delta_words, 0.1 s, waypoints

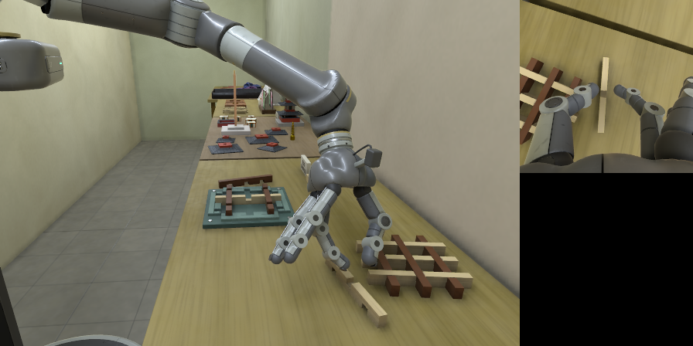R 154 305 479, 12 84 -53, -95 -6 -30, 26, tips 0 -25 175, 30 125 157, 0 24 178, -30 124 157. Camera 378, 0 32 95, 100 0 0

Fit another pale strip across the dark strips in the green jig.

R right 6 down 14 near 15 tipnear 2 cw 4 tipright 1 open 1t500499500i500500500m500500499r500500500
